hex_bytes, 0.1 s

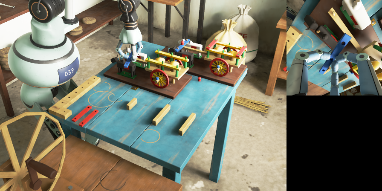R -56 734 1297, 1 100 -1, 97 -1 -24, 13, tips 0 -19 132, 9 8 131, -10 8 130. Base. Camera 849, 0 58 81, 100 1 0

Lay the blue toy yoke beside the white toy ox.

8D77638007F78078D9FF2800800800800800800800800800800800800
